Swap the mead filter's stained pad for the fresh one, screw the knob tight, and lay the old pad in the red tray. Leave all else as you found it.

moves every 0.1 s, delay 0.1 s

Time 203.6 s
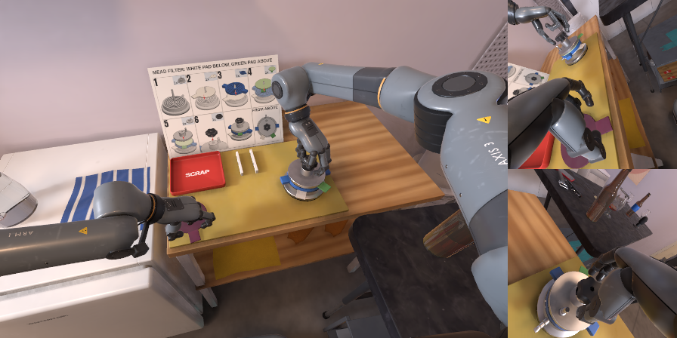C550 R540625363500600500582500443058t517509623i527584625m506584625r487541567e569547316 L460644318500600500415500447027t517484608i527424609m506456575r487460567e375557256 E495550

R500499500501445500500
R500499500501445500500
R500499501501445500500
R500499500500446500500
R500499500500445500500
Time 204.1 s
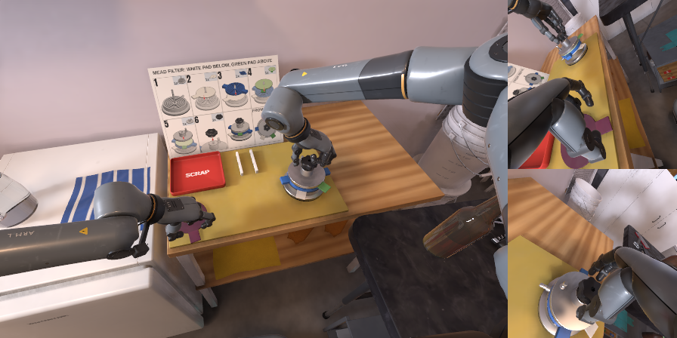C550 R541625363500600500595500532058t517509623i527584625m506584625r487541567e578534312 L460644318500600500415500447027t517484608i527424609m506456575r487460567e375557256 E495550

R501499500500445501500
R500499499500445501500e534483477
R500499499501445501500
R501499500500446501500
R501499500500448501500
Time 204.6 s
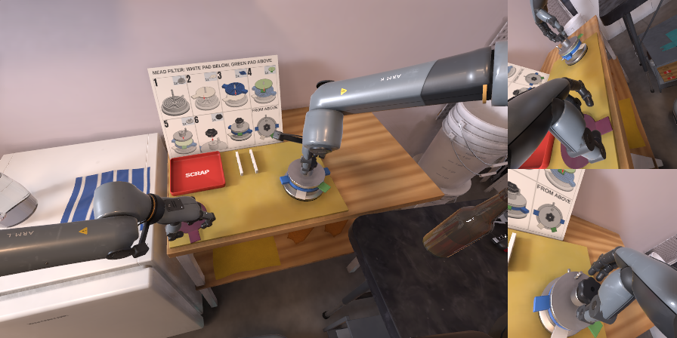C550 R540625363501600499510501600058t517509623i527584625m506584625r487541567e596526300 L460644318500600500415500447027t517484608i527424609m506456575r487460567e375557256 E495550

R501500500500456501500
R502500501500467501500
R501499502501482501500e505498494
hold
R500500501
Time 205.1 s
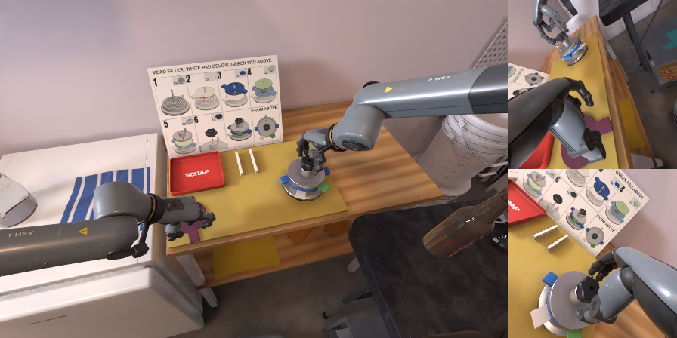C550 R540625363500600501468500595058t517509624i527584625m506584625r487541567e602526293 L460644318500600500415500447027t517484608i527424609m506456575r487460567e375557256 E495550

hold
R501500501
hold
Rt500506500i500496500m500494500
R500500500500501500500t500511500i499490500m500489500
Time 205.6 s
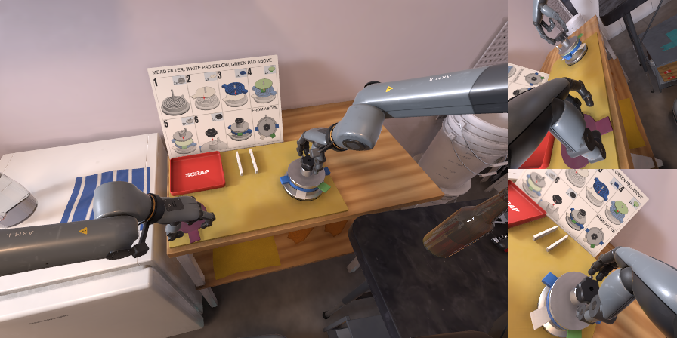C550 R540625363500600500469500595056t517510624i527584625m506583625r487541567e602526294 L460644318500600500415500447027t517484608i527424609m506456575r487460567e375557256 E495550

R500500500499508500500t500512500i499489500m500488500
R500500499499519500500t500504500i500495500m500494500
R499500500500532500500t500499500m500499500
R499500500500545500500t501511498i499493499m500494498r500500498
R499500500500553499500t503524495i499487497m500489496r500500497e471504525
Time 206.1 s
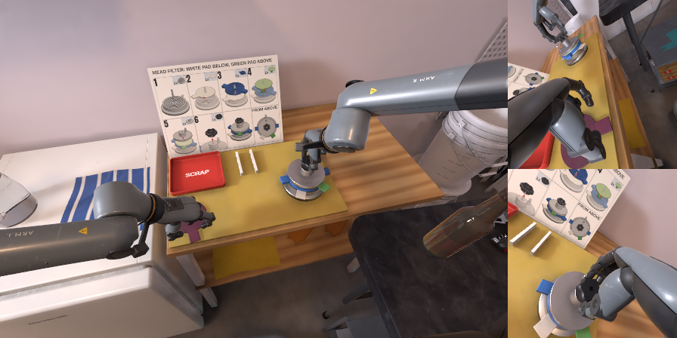C550 R541625363499600499514501599041t516517624i526575625m506574625r487541566e598527298 L460644318500600500415500447027t517484608i527424609m506456575r487460567e375557256 E495550

R499500500500556499500t504533491i499484496m500485494
R499500501500556499500r500500497
R499500501500556499500t505533490i499483496m500484495r500500497e462512524
R499500501500556499500
R499500501499556499500t505531492i499484497m500485496r500500497
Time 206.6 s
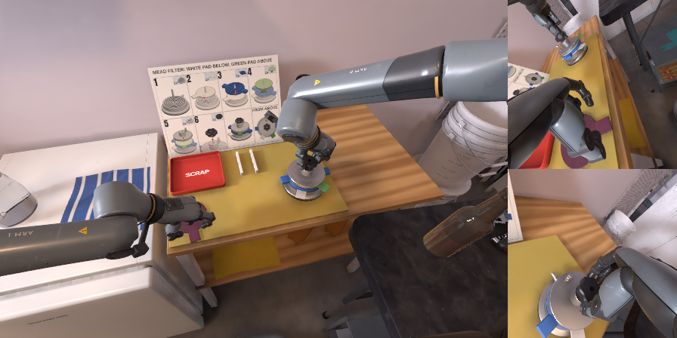C550 R541625363499600500593500537038t515518623i526574625m506573624r487541562e579532311 L460644318500600500415500447027t517484608i527424609m506456575r487460567e375557257 E495550

R500500501499556499500t505528493i499486497m500486496
R500501501499556499500t505525494i499487497m500488496r500500497
R500501501500556500500t505522496i499489498m500490497r500501497
R501501500500555500500t505519496i499490498m500491497
R501501500499556500500t504517497
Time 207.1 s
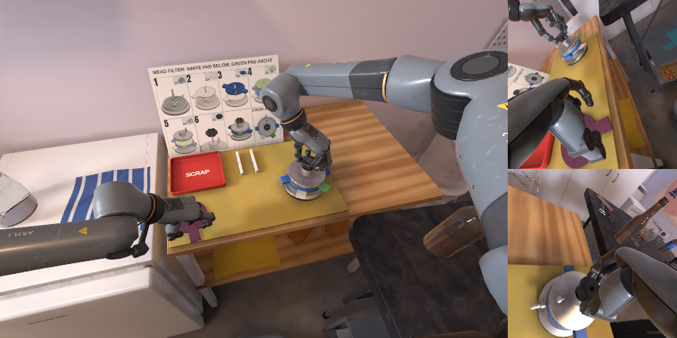C550 R540625363500600501579500439039t516518624i526574625m506573625r487542557e569546316 L460644318500600500415500447027t517484608i527424609m506456575r487460567e375557256 E495550

R501501501499556500500i499491499m500492498r500501499
R501501501499556499500t503520496i499490498m500491497
R502501500500556500500t504523495i499488498m500489497
R502501500500556500500t504524495
R502500500499556500500i499487497
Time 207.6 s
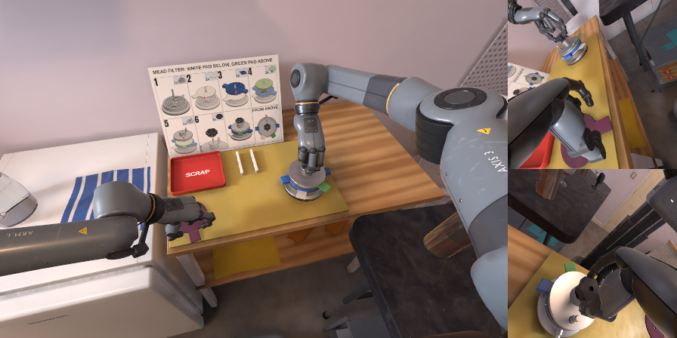C550 R540625363500600501487501401039t517518623i526574625m506572625r486543556e574556314 L460644318500600500415500447027t517484608i527424609m506456575r487460567e376557256 E495550

R503500500499556500500e540503484
R503500500500556500500
R502500499500556500500
R502499499500556501500
R502499499500556501500
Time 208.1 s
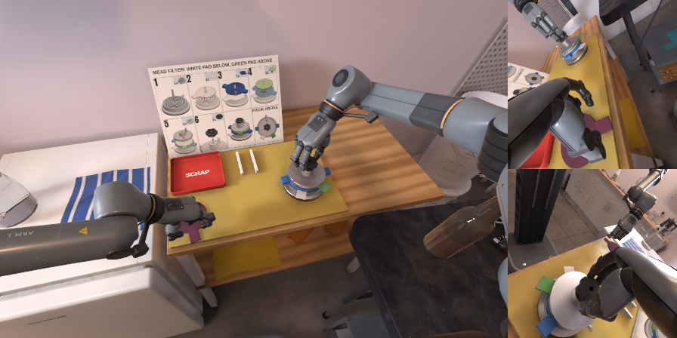C550 R540625363501600500405501470039t516518623i526574625m506573625r486543556e597556302 L460644318500600500415500447027t517484608i527424609m506456575r487460567e375557256 E495550

R502499499500557501500
R502498499500551501500
R501498499500540501500
R500498499500526501500
R500498498501512501500
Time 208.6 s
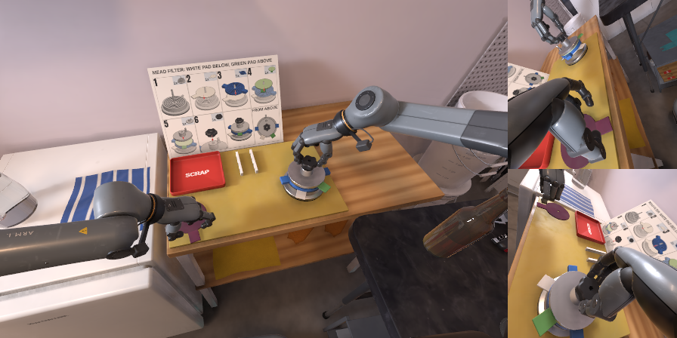C550 R540625363500600500409501541039t517518624i526575625m506573625r486543556e610549290 L460644318500600500415500447027t517484608i527424609m506456575r487460567e375557256 E495550

Rt504522495i499487498
hold
hold
R500499499t502511498i499494499m500494498
R500499499500497500500t499500500i500500499m500499500
R500499498500487500500t500499500i500501500m500501500
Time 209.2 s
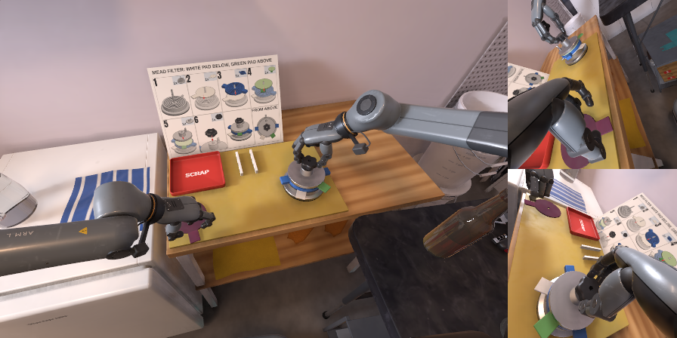C550 R541625363500600500409500540040t517518624i526576625m506573625r486543556e610549289 L460644318500600500415500447027t517484608i527424609m506456575r487460567e375557256 E495550

R500500499500475500500t500499500i500501500m500502500
R500501499500461500500t500498500i500502500m500502500e482513520
R500501500500450500500t500497500i500502500m500502500
R500500500500446500500t500492500i501508500m500509499r500499504
R500500500500445500500t500494500i501506500m500510499r500498506
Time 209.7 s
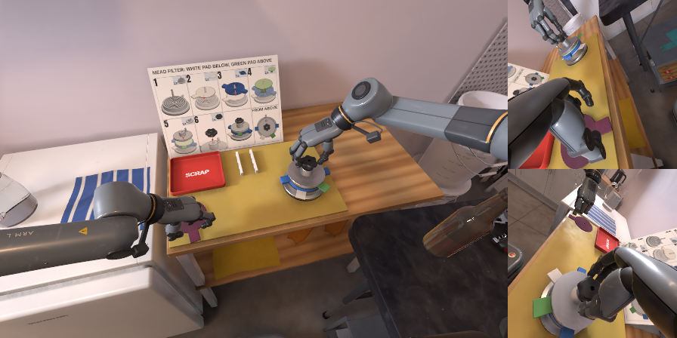C550 R541625363500600500406500467049t517513624i527580625m506579625r487542557e599556301 L460644318500600500415500447027t517484608i527424609m506456575r487460567e375557256 E495550

R499500500500445500500m500506499r500498507
R499500499500444500500m500501500r500499506
R499500499500444499500
R500500500501444499500m500499500r500500503
R500500500501445499500
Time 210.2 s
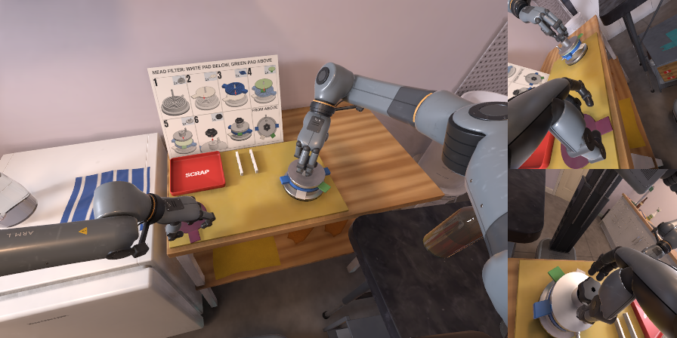C550 R540625363499600500472500404058t517509624i527584625m506585625r487540565e575557313 L460644318500600500415500447027t517484608i527424609m506456575r487460567e375557256 E495550

R500500500501445499500
R500500500501445499500
R500500501501445499500
R500499501501444499500
R500499501501444500500e506471498
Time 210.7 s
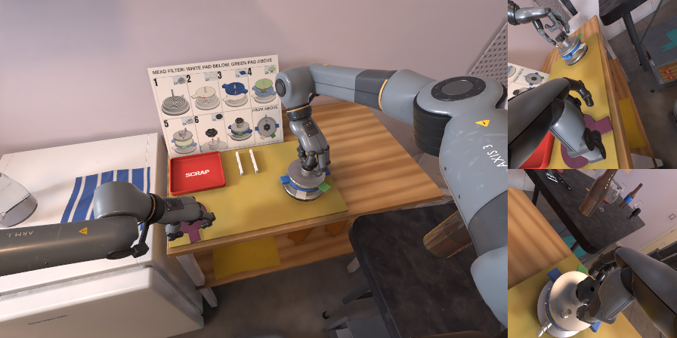C550 R540625363500600500575500434058t517509624i527584625m506584624r487540567e569548316 L460644318500600500415500447027t517484608i527424609m506456575r487460567e375557256 E495550

R500499500501445500500
R501499500501445500500
R500499500501445500500
R500499500500445500500
R500499500500445500500
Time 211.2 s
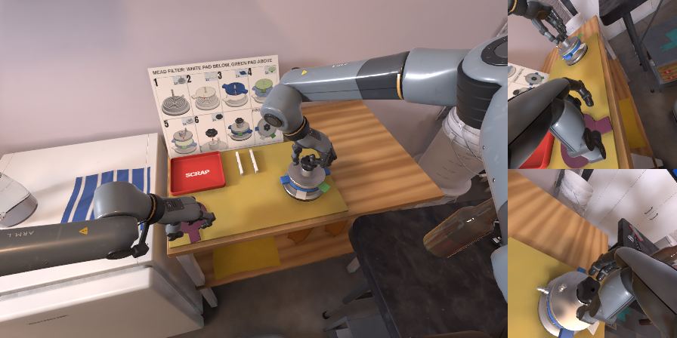C550 R541625363500600500595500533058t517509624i527584625m506584624r487540567e578534312 L460644318500600500415500447027t517484608i527424609m506456575r487460567e375557256 E495550

R500499500500445500500
R500499500500446501500
R501500500500446501500
R501500500500446501500e533491473
R501500499500447501500
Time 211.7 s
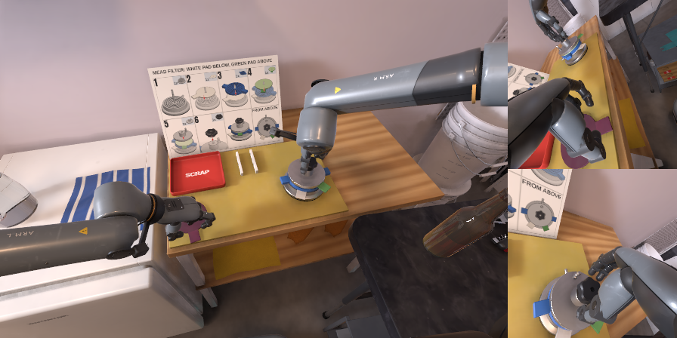C550 R540625363501600499530500595058t517509624i527584625m506584624r487540567e596527300 L460644318500600500415500447027t517484608i527424609m506456575r487460567e375557256 E495550

R501499500500455501500
R501499501501467501500
R501499502501482502500
hold
hold
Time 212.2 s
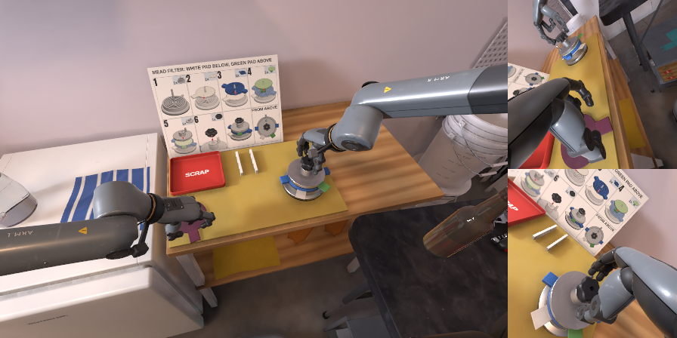C550 R540625363500600500468500595058t517509624i527584625m506584624r487540567e603526293 L460644318500600500415500447027t517484608i527424609m506456575r487460567e375557256 E495550

hold
Rt500506500i500495500m500494500
R500500501500503500500t500511500i499489500m500489500
R500500500499514500500t500512500i499488500m500488500
R500500500499526500500t500503500i500498500m500499500e490497509
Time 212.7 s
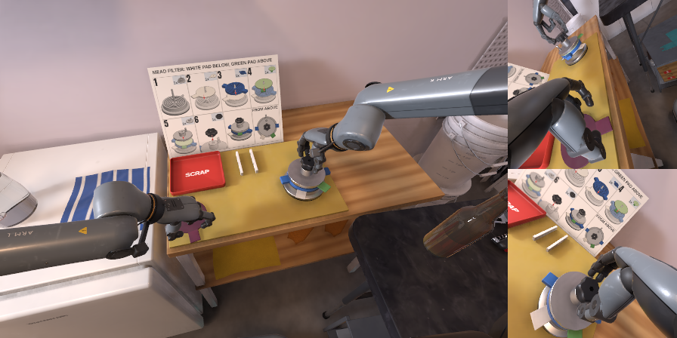C550 R541625363500600500473500596044t517516624i526577625m506577625r487540567e602526294 L460644318500600500415500447027t517484608i527424609m506456575r487460567e375557256 E495550

R499500500500539499500t502512498i500496499m500497499r500500498
R499500500500550499500t503524494i499490497m500491496r500500497
R498500501500555499500t504531492i499486497m500487496
R499500502500556499500t504529492i499485497r500500497e464508527
R499500502500556499500t505532491i499483497m500485496r500500497
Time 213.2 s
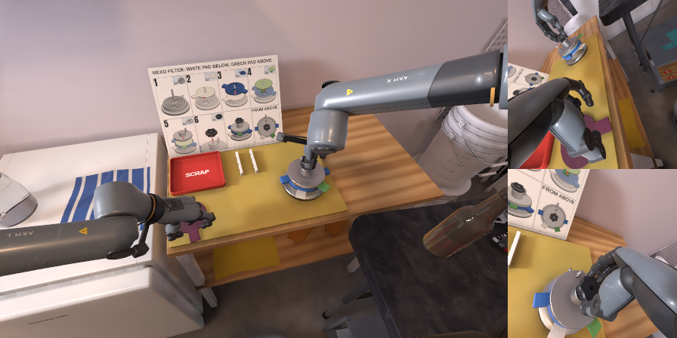C550 R541625363499600499553501585039t515519623i526575624m506574624r487540564e589529306 L460644318500600500415500447027t517484608i527424609m506456575r487460567e375557257 E495550

R499500502500556499500r500500497
R500500501500556499500r500500497
R500500501500557499500t506530491i499485497m500487496r500500497
R500501501499556499500t506528492i499486497m500488496
R501501501499556499500t506526494i499488498m500489497r500501498
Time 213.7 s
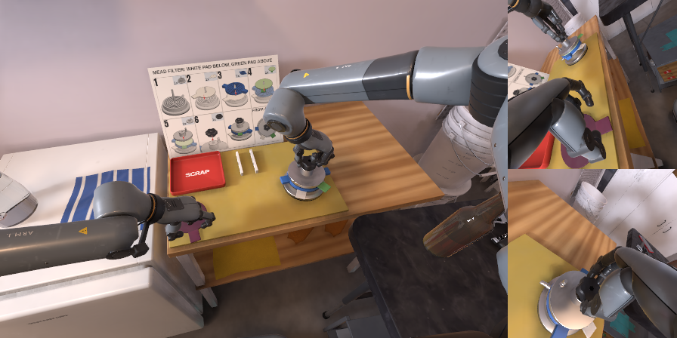C550 R541625363500600500600500497038t515519623i526575625m506573624r487540559e573540314 L460644318500600500415500447027t517484608i527424609m506456575r487460567e375557256 E495550

R501501501500556500500t505524494m500490497
R501501501500556500500t504523495i499488498r500501499
R502501501499556499500t504522495i499488498m500491497r500501499
R502501500499556499500i499489498r500501499
R502501500500556500500t504521496r500501499
